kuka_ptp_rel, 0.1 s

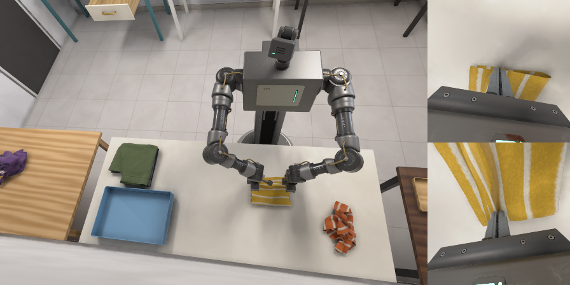R joints 81 8 -121 91 -58 -9 -99, 469 -93 821, 1 0 -100, 100 2 1, 2. L joints 81 10 -121 93 -57 -11 84, 462 102 821, 1 0 -100, 100 2 1, 3. Torso joints 820. Base. Camera 859 -123 2270, -41 -16 -90, -11 99 -12

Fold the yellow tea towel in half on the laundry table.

R: PTP_REL {A1 0.01, A2 0.01, A3 0.00, A4 0.07, A5 -0.01, A6 -0.04, A7 0.04}
R: GRIP(3.2)
L: PTP_REL {A1 -0.01, A2 -0.14, A3 0.04, A4 -0.35, A5 -0.30, A6 0.63, A7 0.02}
L: GRIP(3.4)
